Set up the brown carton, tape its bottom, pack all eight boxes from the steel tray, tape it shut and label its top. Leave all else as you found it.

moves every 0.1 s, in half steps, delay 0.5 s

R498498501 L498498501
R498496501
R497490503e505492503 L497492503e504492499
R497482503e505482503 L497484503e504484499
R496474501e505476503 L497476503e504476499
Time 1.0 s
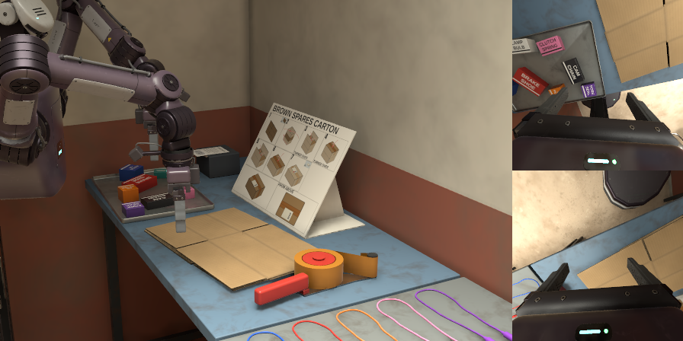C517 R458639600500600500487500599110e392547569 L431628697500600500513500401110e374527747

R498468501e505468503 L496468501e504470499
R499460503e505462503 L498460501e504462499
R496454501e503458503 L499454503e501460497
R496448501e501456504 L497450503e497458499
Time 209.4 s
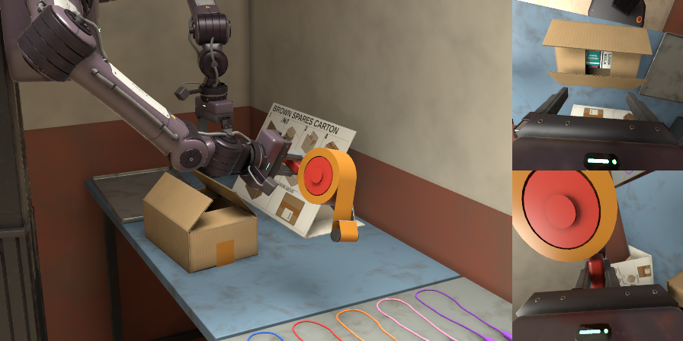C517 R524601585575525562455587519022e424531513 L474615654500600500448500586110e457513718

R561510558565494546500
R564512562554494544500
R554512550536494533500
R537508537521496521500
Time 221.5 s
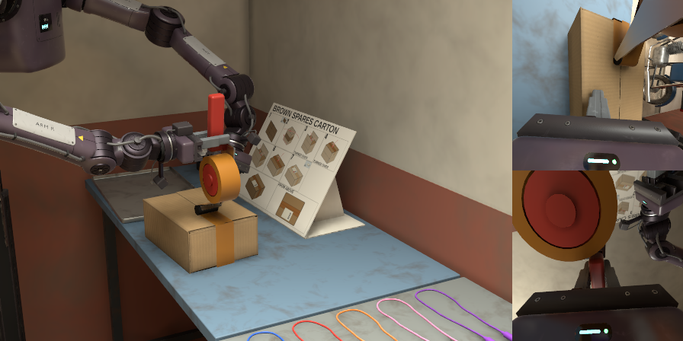C517 R481597628586499552449487585022e368564551 L475646659474583450421452462000e437546727

R444502594474498483500
R442506596474500485500
R444508594472500486500
R443512592472500486500
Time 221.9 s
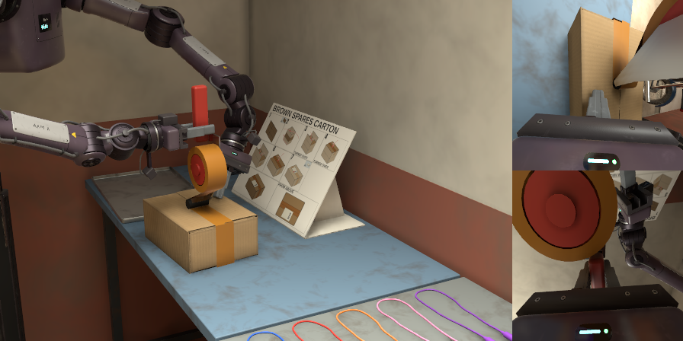C517 R472596644586498551449501586022e367568554 L475646659473583450421452462000e437546726

R443516592474498485500
R444518589476498485500e501534563
R446522587476500485500e500532567
R449524583477500486500
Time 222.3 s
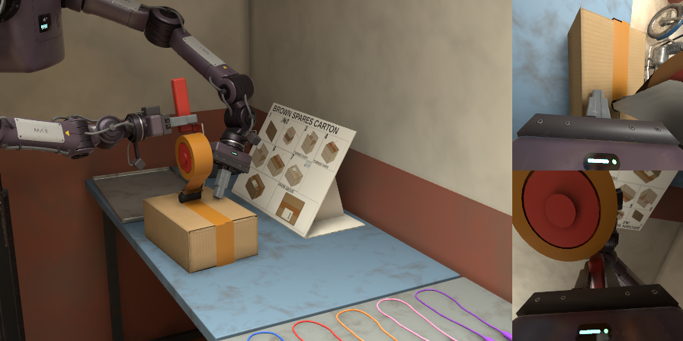C517 R460595664586498552450524583022e367576563 L475646659473583450421452462000e437546726

R450526579477500488500
R455524571480500490500
R459522563482500491500
R465522555487498492500
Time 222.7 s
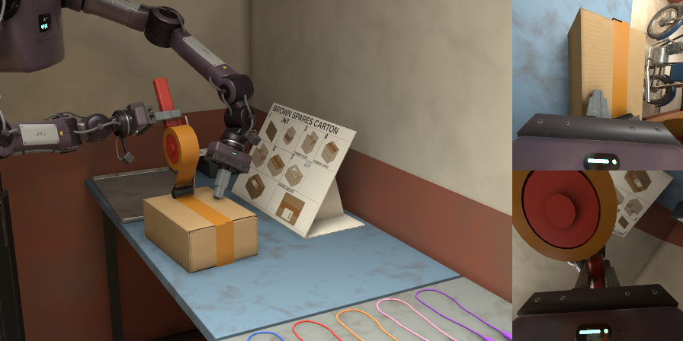C517 R448598683585498552455548575022e367584575 L475646659473583450421452462000e437546726

R471522547487498494500
R483520531487500492500
R490524514489500493500
R499522498492500494500
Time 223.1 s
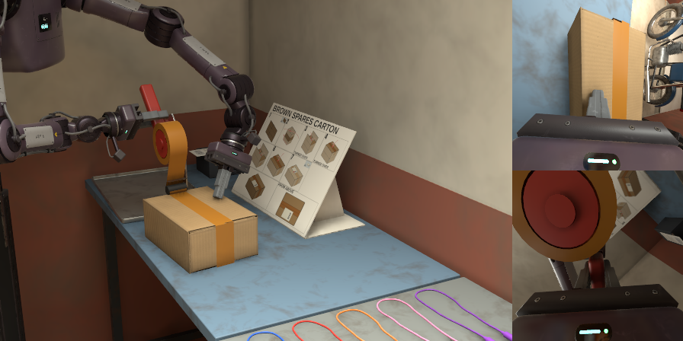C517 R439603700585499552462567564022e365590590 L475646659473582450421451462000e437546726

R506520487494500496500
R506524487
R505530490
R504534494
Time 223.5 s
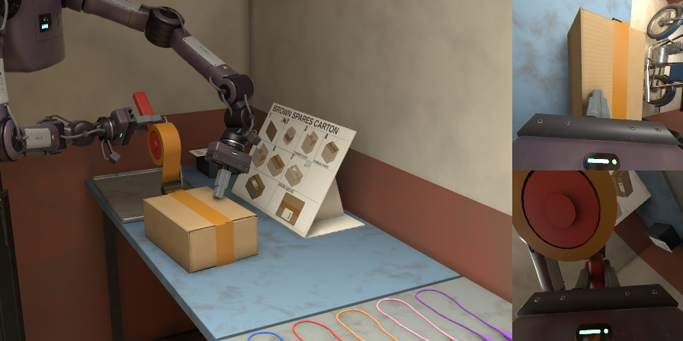C517 R433608708585499553465574558022e363592600 L475646659473582450421451462000e437546726

R504534494
R504524492e508500506
R505512490497502499500
R512496479506502504500
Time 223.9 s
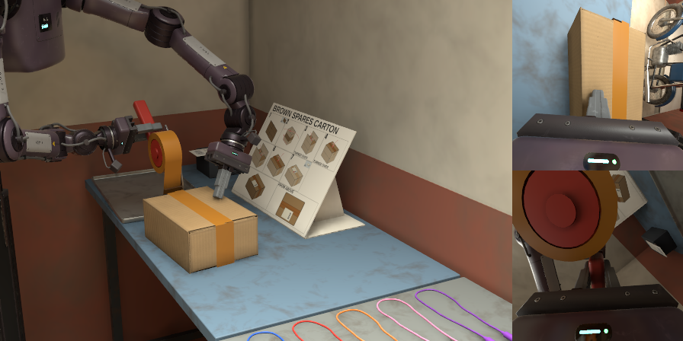C517 R434614707585499553465575557022e363592600 L475646659473582450421451462000e437546726

R519482469513500508500
R522474464518500509500
R522474464518502509500
R523474461518502511500
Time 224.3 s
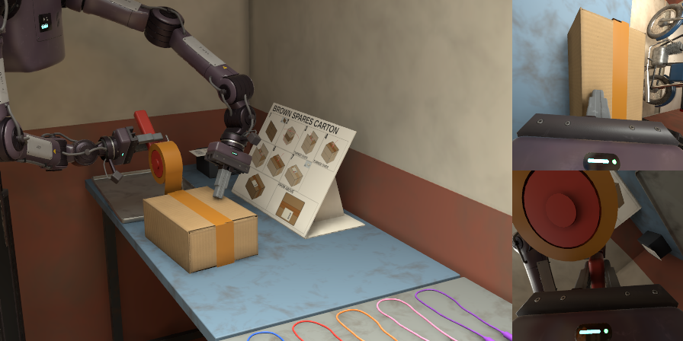C517 R434620707585499553465574557022e362592602 L475646659473582450421451462000e437546726

R525476460518502511500
R524480463516504510500
R521482466513504506500
R514488477507502502500
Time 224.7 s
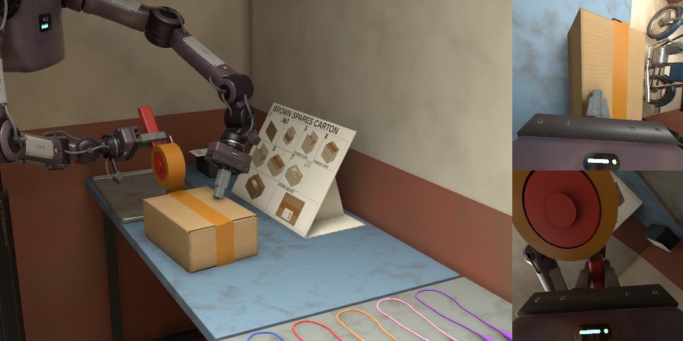C517 R437617701584499554458562567022e363592597 L475646659473582450421451462000e437546726

R505496490
R494502508489502493500
R485508526482502489500
R478508536482502489500
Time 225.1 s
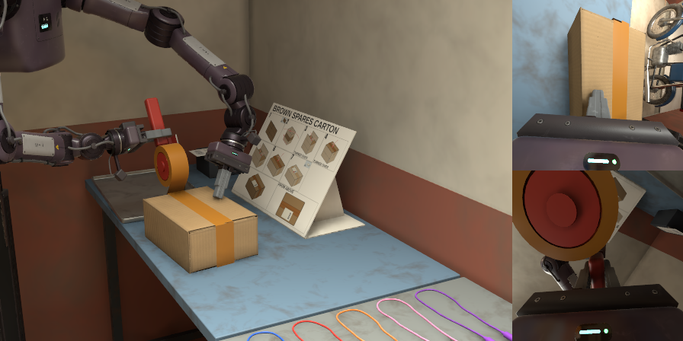C517 R442612694585499553453545576022e362590590 L475646659473582450421451462000e437546726

R475506541484500490500 L495510504
R472504543482500489500 L497496503
R473498540482500489500 L497474505
R476468535479498488500e510502520 L500450506
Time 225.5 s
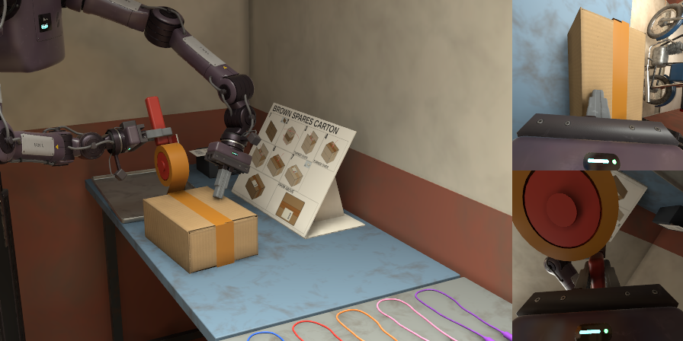C517 R441612695585498553454546576022e362590589 L475646659473582450421451462000e437546726

R478434528477498486500e518498505 L504434505
R483428520481500487500e518498503 L504440505
R489440512484500488500 L503452503
R494464506 L503472501
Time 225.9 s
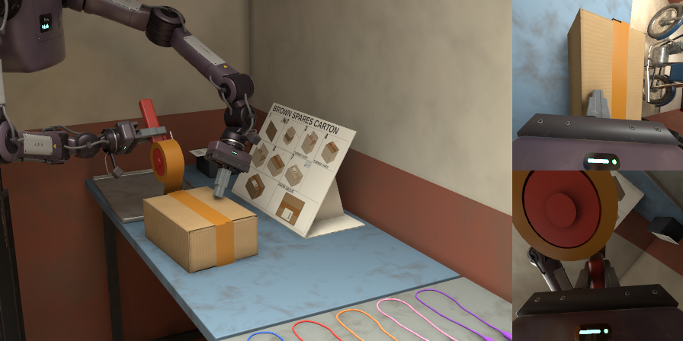C517 R436614704585499552459559569022e361592597 L475645660473583451421452461000e437545727

L500490500
R497498499
hold
hold
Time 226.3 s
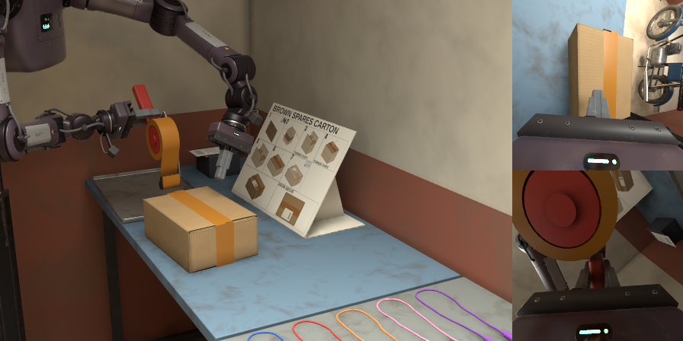C517 R433602710585499553464572559022e363592600 L476633661474583451421452461000e439539734

hold
R497498497497500497500
R496500495 L497500497
hold
R497498497
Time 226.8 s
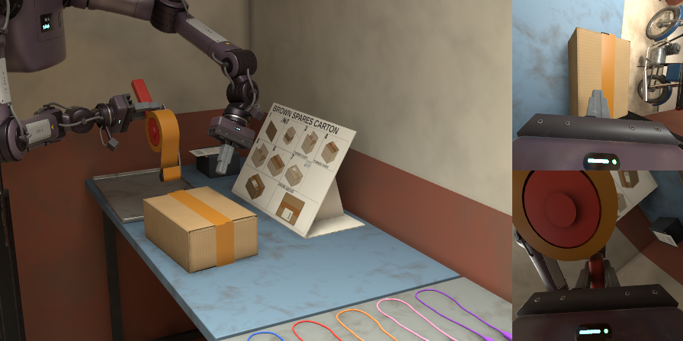C517 R433599710585499553465574558022e364592600 L477631661474583451421452461000e439537735

hold
hold
B500499501
B502496508
B506491521
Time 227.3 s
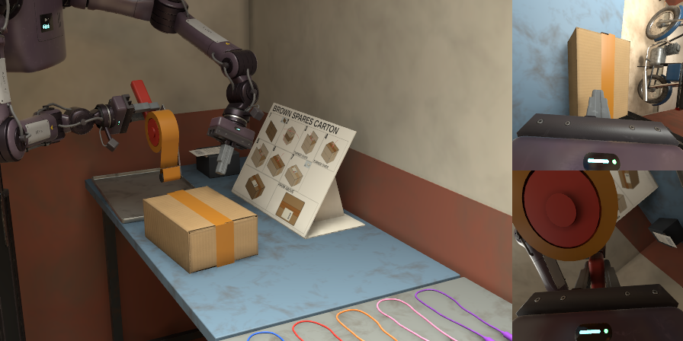C517 R432600710585499553465575557022e364592600 L477631661474583451421452461000e439537734

B509485535
B513479548
B516475557
B518472565
L497498497 B519470570
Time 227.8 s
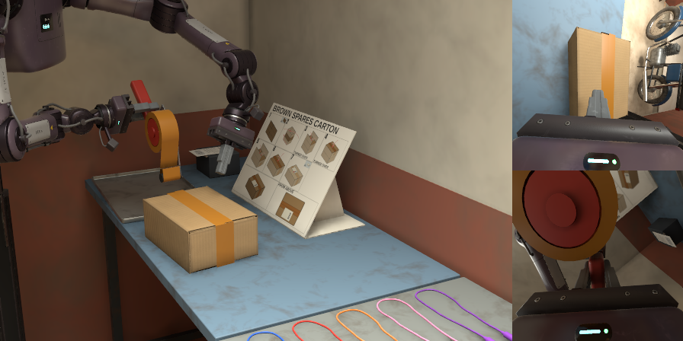C517 R432600710584499554465575557022e365592599 L477631662474583450422452461000e439537735

B521469573
B521470572
B519472568
B517474561
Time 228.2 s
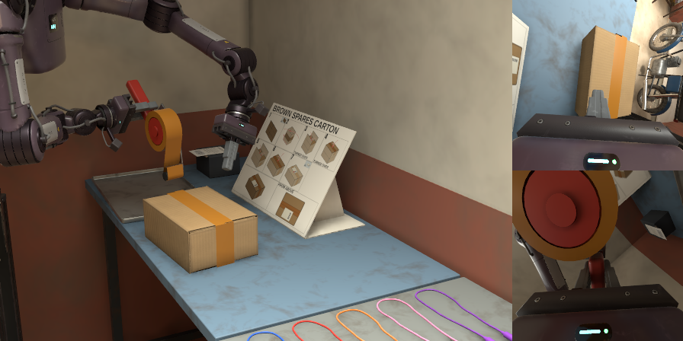C517 R430600712576499565457575551022e379592593 L481631671481583448428452450000e433537738

B514477553
B511482542
B508488529
B504493515
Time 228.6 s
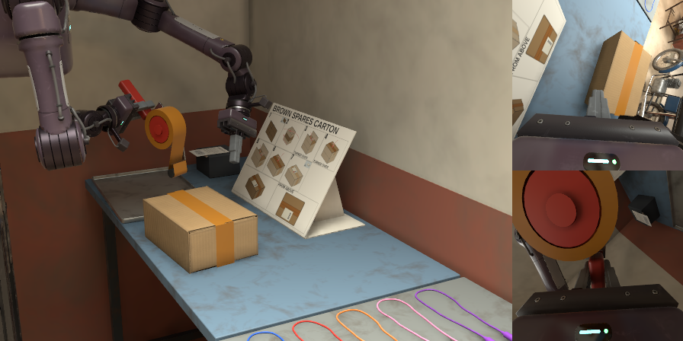C517 R426599716560499580447575541022e402592589 L485631687493583445441452435000e424537742

hold
hold
R497496499
hold
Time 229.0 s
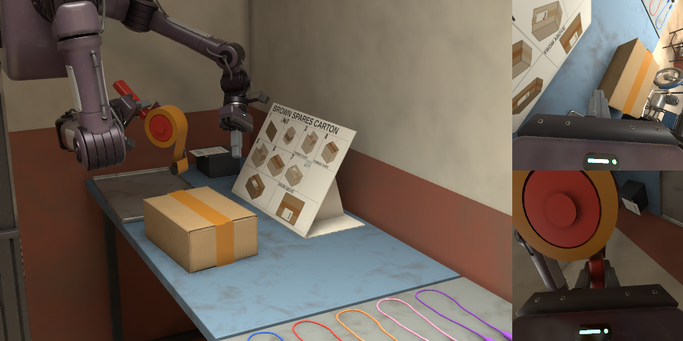C517 R423600718546499589441574531022e420592589 L486631699503583444452452426000e416537743

hold
hold
hold
hold
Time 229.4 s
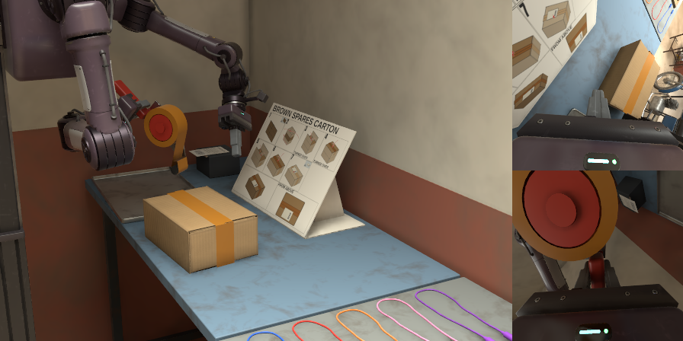C517 R422600718544499590440575530022e423592589 L486631701504583444454452425000e414537743

hold
R514504479498500494500 L489508518494500496530
R534510456496500489500 L480518544489498491500
R555520430492500482500 L472530570482494485500
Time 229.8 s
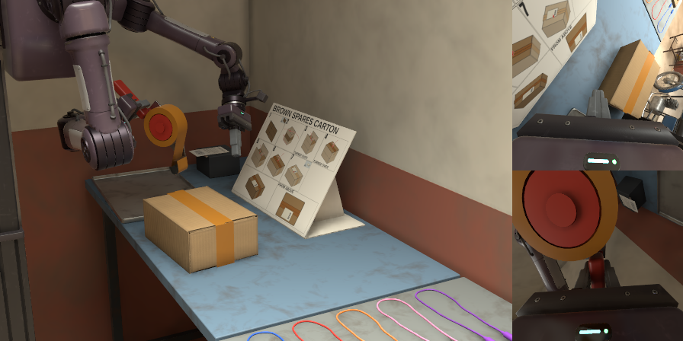C517 R422599719544499590440575530022e423592589 L486631701504583444454452425000e415537743

R569524413488500476500 L467538588474488479500
R575528405483498472500e568458417 L461542596467478477500
R575530405478498471500e567448420 L461538596464468480500
R572532404474496472500e559440422 L461534594460450492500
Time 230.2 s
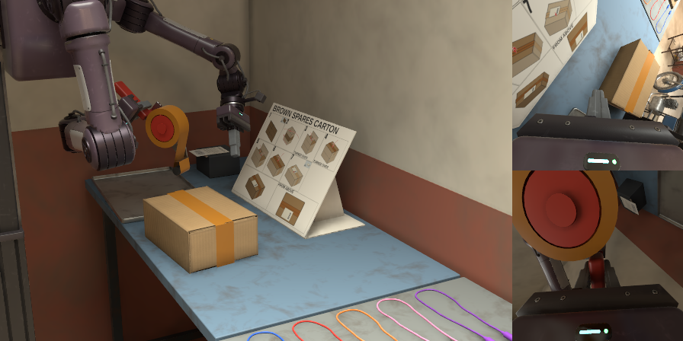C517 R425600716544499590442576529022e424592588 L484632704506581442453451426000e413538744

R572532404472496471500e553432424 L460530591456436501500
R573534401467494470500e548424426 L459524576460430513500
R569534400464492474500e541416430 L462514558465430522500
R571534400462490474500e534410437 L465506549471430526500
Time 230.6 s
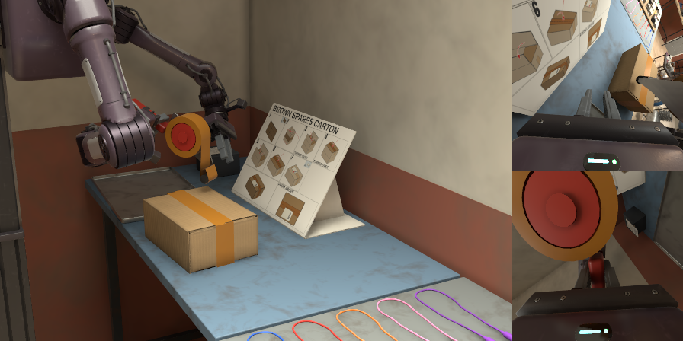C517 R440607697543502590456588519022e436585571 L477641724525565429454443432028e401546751

R571534400460488473500e528406443 L467502546473430527500
R571532400456486474500 L466496551475428527500
R571532400455484477500 L461494555476424524500e383508483
R572532397453482479500 L452490559481420519500
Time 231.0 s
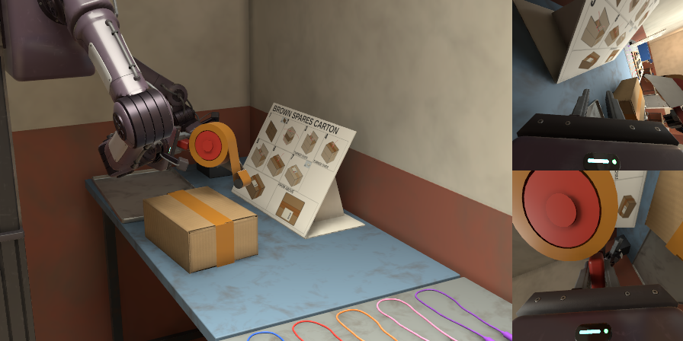C517 R456615675540514590474597496022e448570553 L470647743558546432490422439030e384559753

R570530396454480481500 L445484564483418514500
R570530396453478484500 L437480573487420506500
R570530396451476484500 L428478578493422498500
R572528395451474486500 L422476584498430492500e436488470
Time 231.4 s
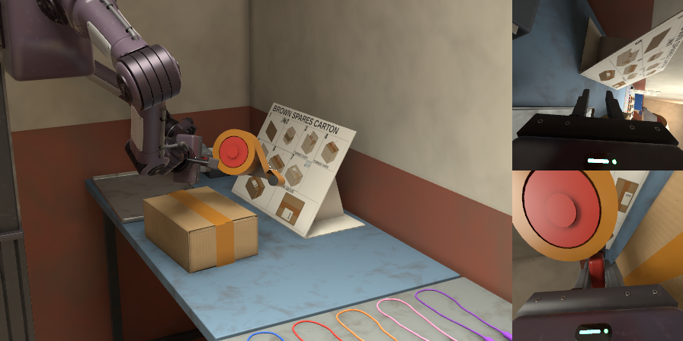C517 R472622653535536586494593464022e454549539 L462648754577550461536414463030e357565752

R571528393451472491500 L420474584502440487500e450488474
R571528393449472493500 L435478567505458488500e466496477
R571528393448470494500 L456488541504478492500
R570534396447468498500 L479494519503490495500
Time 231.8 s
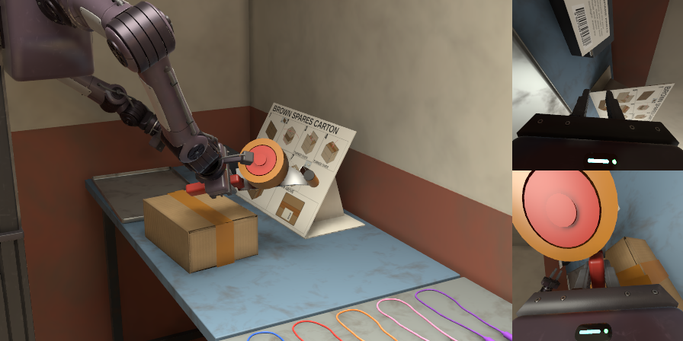C517 R487630630527562574513574434022e453532532 L449644770584555505555416502030e334563747

R568538398444466503500 L494498506
R561552407444466507500e563548566
R548564422446470509500e571552584
R527570454462480506500
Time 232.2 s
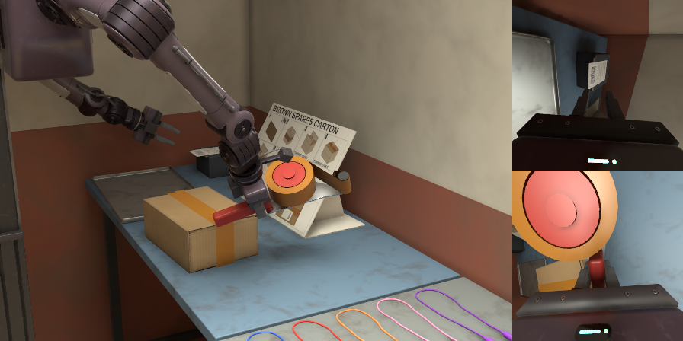C517 R503637606517585550534543416022e453526531 L434639786579548538544412521030e321560741

R507572481482488502500 L496500499
R494570496494494500500
R494562500
R496546501
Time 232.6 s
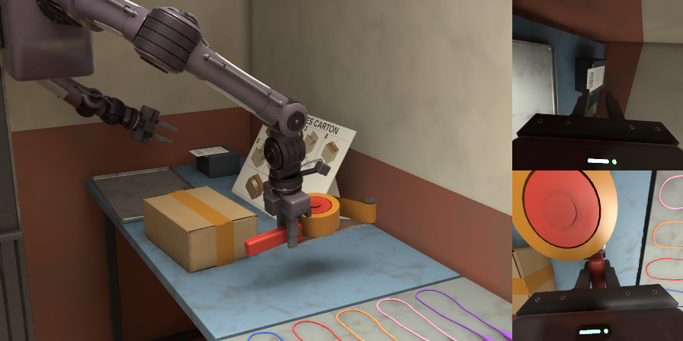C517 R518648584503599513554509417022e463534540 L433639787579547540542412522030e320561740

R499530503
R501522502
R498520501501500497500
R496512501
